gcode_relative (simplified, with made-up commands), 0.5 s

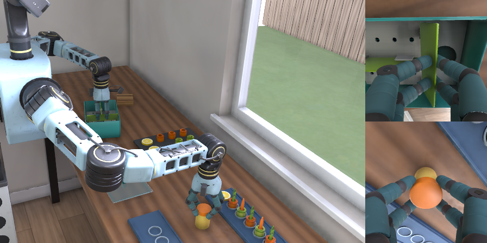R 446 -495 62, 0 1 -100, 71 -70 0, 26, tips 19 -21 130, 19 21 131, -19 19 130, -19 -19 130. L 359 193 76, 0 2 -100, -27 -96 -2, 0, tips 19 12 131, 19 0 126, -19 1 126, -19 12 133. Base. Camera -103 -1266 856, 45 76 -47, 88 -48 6

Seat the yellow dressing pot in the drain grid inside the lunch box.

T1 G91 G1 X1.7 Y2.1 Z1.3 A0.0 B0.0 C0.0 S10.8
